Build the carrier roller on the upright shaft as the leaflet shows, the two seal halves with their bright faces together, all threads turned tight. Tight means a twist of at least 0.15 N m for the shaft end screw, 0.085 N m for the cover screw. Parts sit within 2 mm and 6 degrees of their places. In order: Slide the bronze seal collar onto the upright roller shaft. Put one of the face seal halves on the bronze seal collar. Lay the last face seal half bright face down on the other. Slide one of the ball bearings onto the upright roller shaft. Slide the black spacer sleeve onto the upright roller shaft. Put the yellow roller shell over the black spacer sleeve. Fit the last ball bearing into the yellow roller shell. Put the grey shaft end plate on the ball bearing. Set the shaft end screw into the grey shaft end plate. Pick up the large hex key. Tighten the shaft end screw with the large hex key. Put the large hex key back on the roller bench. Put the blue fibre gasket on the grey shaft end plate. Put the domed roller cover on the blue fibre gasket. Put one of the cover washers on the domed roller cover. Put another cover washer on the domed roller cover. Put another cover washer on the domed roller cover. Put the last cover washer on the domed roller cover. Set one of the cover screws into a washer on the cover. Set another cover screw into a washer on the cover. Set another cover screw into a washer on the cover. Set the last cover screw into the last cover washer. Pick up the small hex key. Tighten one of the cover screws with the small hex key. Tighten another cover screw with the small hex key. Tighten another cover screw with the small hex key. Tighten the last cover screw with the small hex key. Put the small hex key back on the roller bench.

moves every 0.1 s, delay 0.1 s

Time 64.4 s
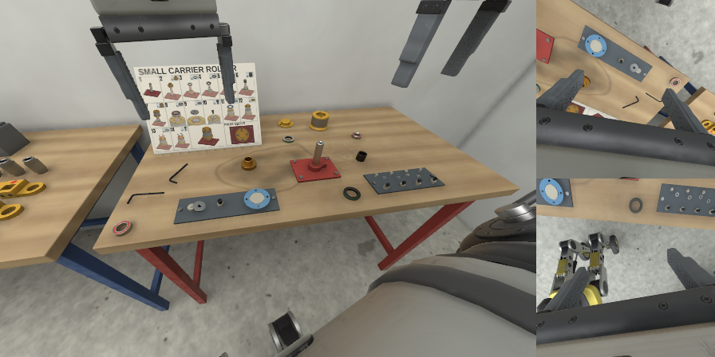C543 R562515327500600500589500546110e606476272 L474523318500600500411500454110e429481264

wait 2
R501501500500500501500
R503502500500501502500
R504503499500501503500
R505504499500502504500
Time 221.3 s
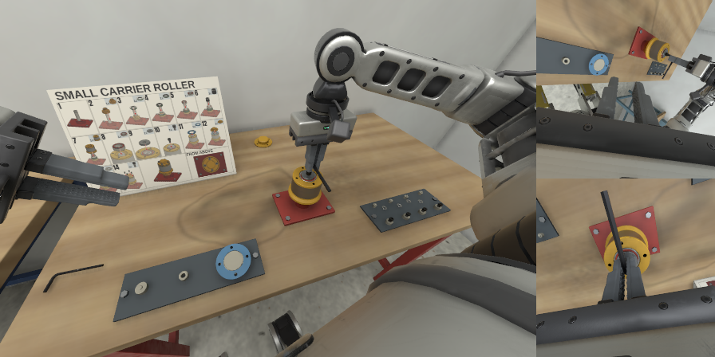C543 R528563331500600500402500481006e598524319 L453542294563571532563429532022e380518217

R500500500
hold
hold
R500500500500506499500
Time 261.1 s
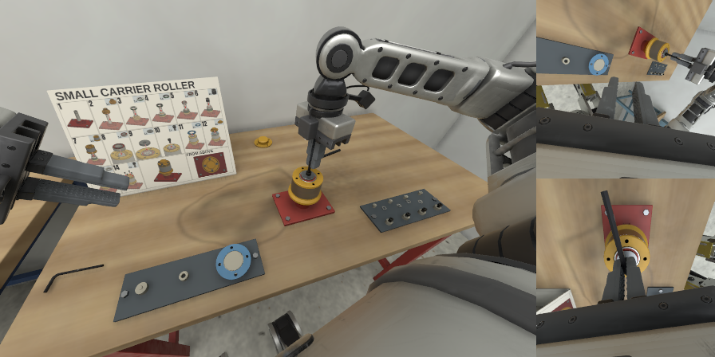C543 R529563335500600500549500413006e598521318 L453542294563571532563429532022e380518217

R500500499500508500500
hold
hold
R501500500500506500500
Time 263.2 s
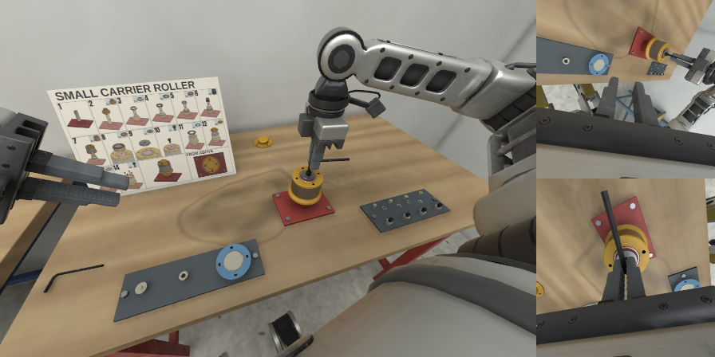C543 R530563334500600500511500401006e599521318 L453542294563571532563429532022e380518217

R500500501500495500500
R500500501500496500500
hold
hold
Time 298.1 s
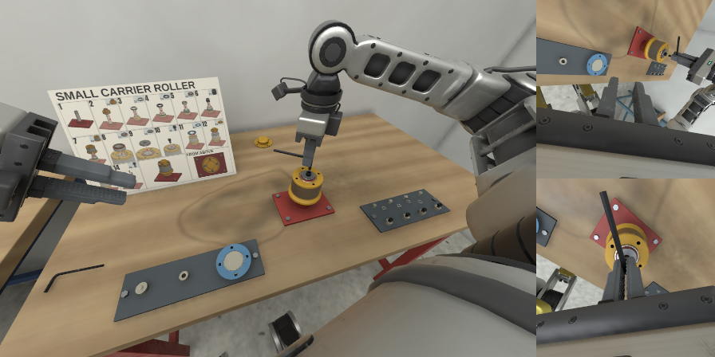C543 R526558334500600501536499593005e594523322 L457543296563571532563429532022e380517221

R472492494510468498500e477491514 L520503510
R461497491514457499500 L511501506
R454498490516451501500
R450498488516448505500
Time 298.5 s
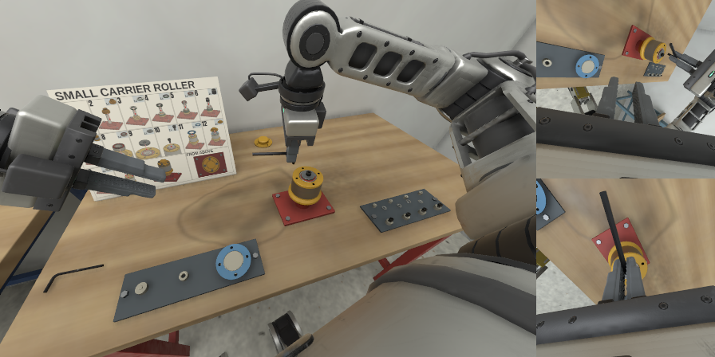C544 R510556331496598519478480596005e582520328 L463543299563571532563429532022e382516227

R449497486515447508500
R448496485514447511500e491505505
R448496484511447514500
R448496481508447516500
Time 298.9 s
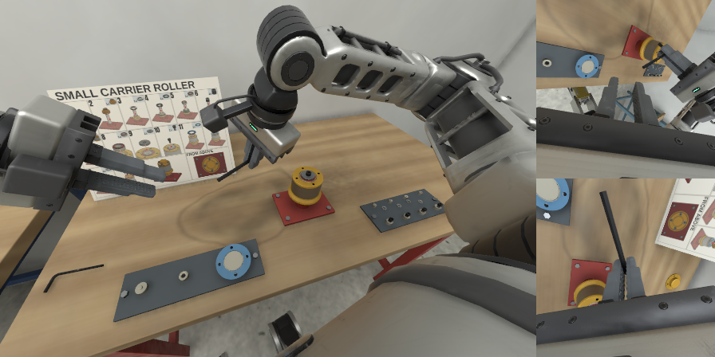C543 R488555324463590522423457547005e576522331 L462543299563571532563429532022e382516227

R448495480505448517500
R450495479502448518500
R454495479499451517500 L500500500
R464496483497461514500
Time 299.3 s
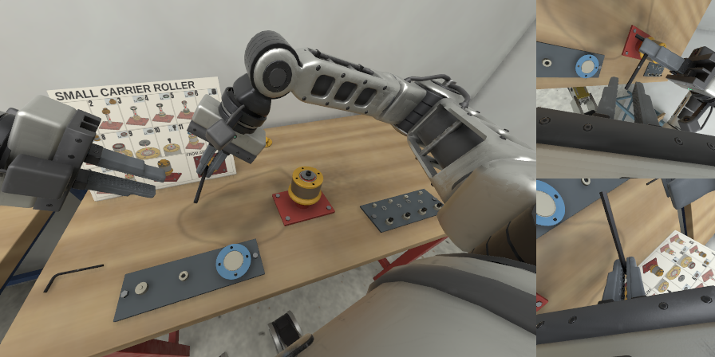C543 R467553315438577486425436484005e569532332 L462543299563571532563429532022e382516227

R476497488497473510500
R488498494498485506500
Re497501500
hold
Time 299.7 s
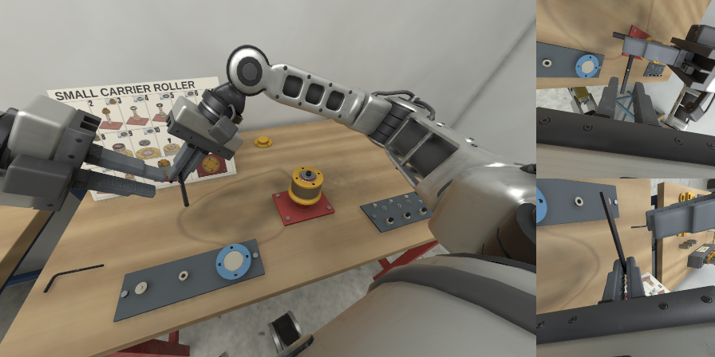C544 R460552311437570467438429468005e564536333 L463544299563571532563429532022e382516227

hold
hold
hold
L508507504
L515514507
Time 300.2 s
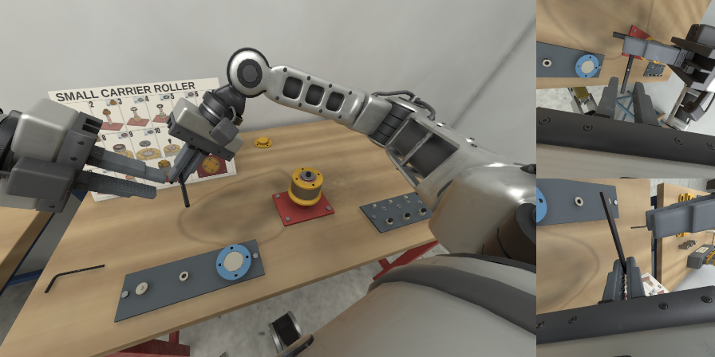C543 R461552311437570467437429468005e564536333 L463544299563571532563429532022e382516228

R500500500 L516517508500500501500
L512513506
L507507503
hold
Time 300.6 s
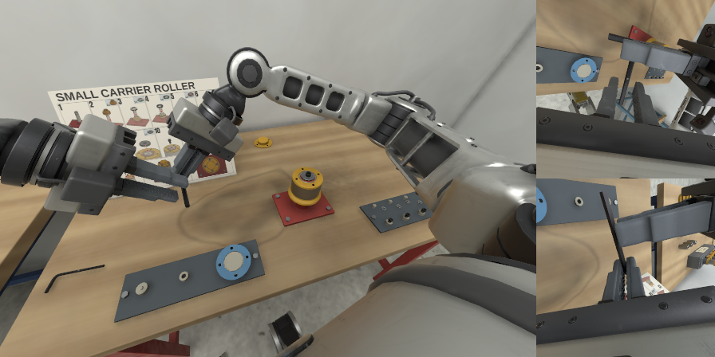C543 R461552311437570467437429468005e564536333 L469550302562571532564430532022e384517234

hold
L500500500500500500478
hold
hold
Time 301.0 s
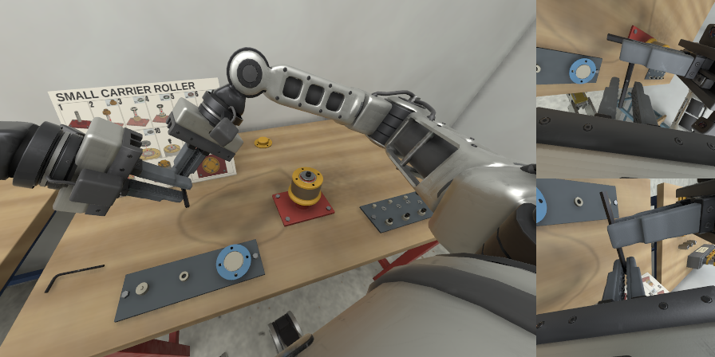C543 R461552311437570467437429468005e564536333 L469551302562571532564430532006e384517234

hold
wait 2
R500500500500500500517
hold
hold
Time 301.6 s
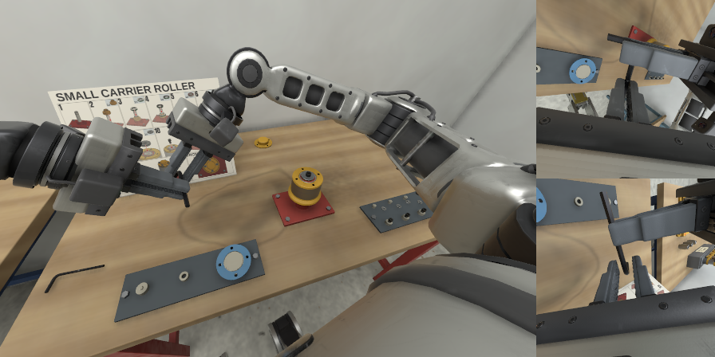C543 R461552311437570468437429468022e564536333 L469551302562571532564430532006e384517234

hold
R503497501
R508491504
R514484507
R518480509
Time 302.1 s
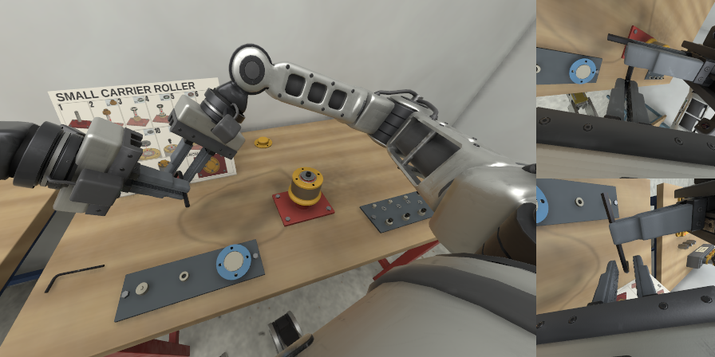C543 R463550312437570468437429468022e566535333 L469551302562571532564430532006e384517234

R518490501501500497500 L495504503499494501500
R516510487504500492500 L485512506497483504500
R515528473507500486505 L475519509495473507500
R517539465509500482500e490492503 L467524511493465509500
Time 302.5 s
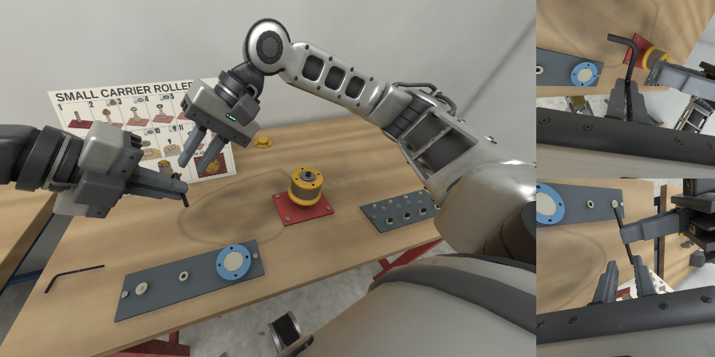C544 R470550310442576471432435465022e569532332 L465554304554575539560433545006e383515232

R520546464510500480516e484493504 L464526511490461509500
R521550467511500478500e474495505 L464526510489460507500
R520551474512500476531 L464526509489460505500
R518553482512500474500 L464527508488460503500
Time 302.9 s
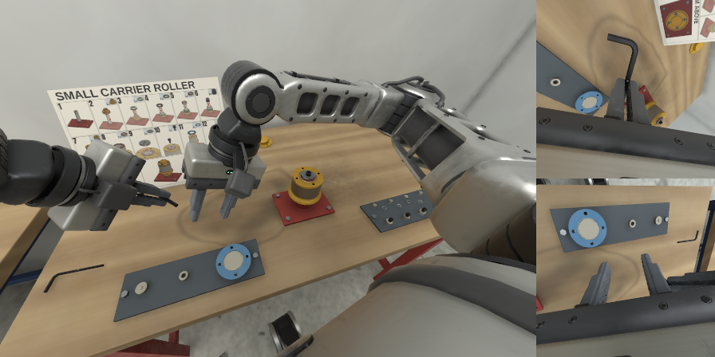C543 R479569296469594484416465457058e558530334 L450565308519586548531448580006e385511236

R514547490511500477519 L465527507487460502500e509498520
R510535495509500483500 L466526507487460500500e509499519
R506520498505500490500 L467525506487460498500
R502508499 L468526505488460496500
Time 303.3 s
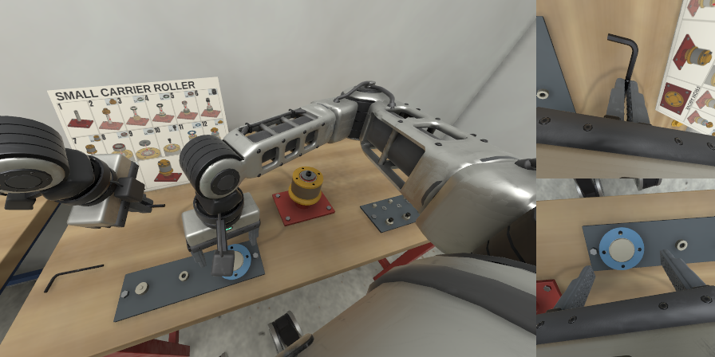C543 R484587292498600499411498455092e543532334 L435576311492594534479465591006e389511244

L470526505489461494500
R500500500500500500500 L471526505490461493500
L471525505491461491500e503513508
L472525506492461490500
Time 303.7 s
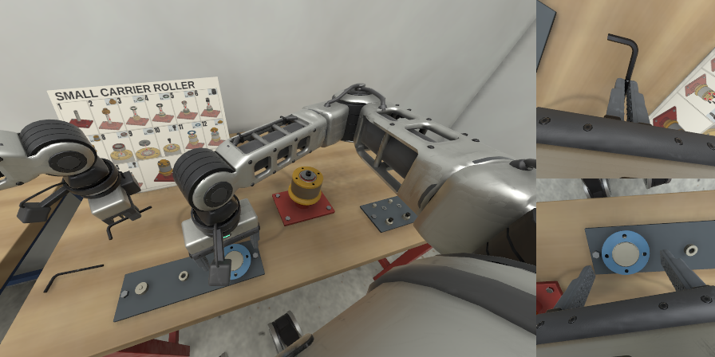C543 R484588292500600500411500455092e543532334 L421587313488599511428484567006e390517248

L476522506494466491500
L482517505497473492500
L488512504499482495500
L494509502500492498500
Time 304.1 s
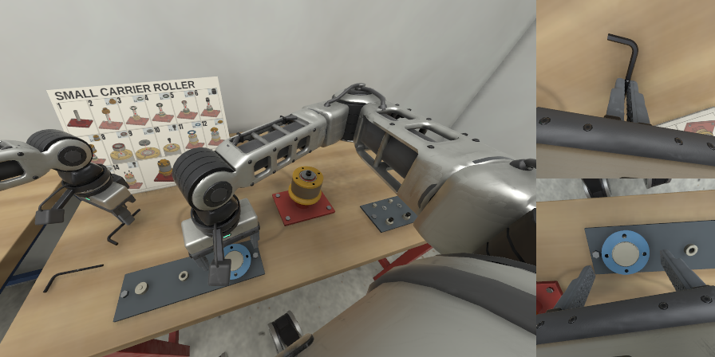C544 R484588292500600500411500455092e543532334 L412596315499600500404499528006e391523249

L499508501
L500507500
L501505499
hold
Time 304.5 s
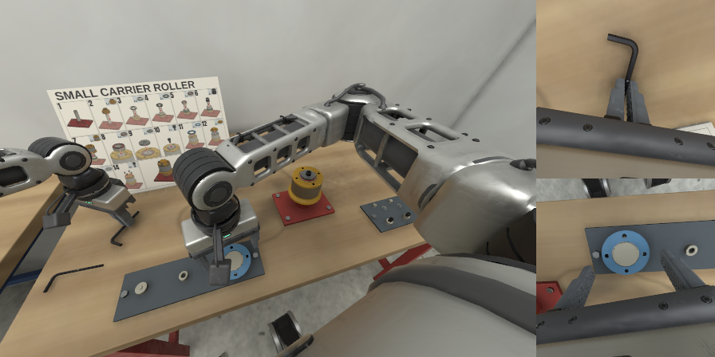C543 R484588292500600500411500455092e543532334 L411599316500600500403500524006e391525249

L500500500
hold
hold
R500509500 L500500500500500500516
R500518500 L500499500
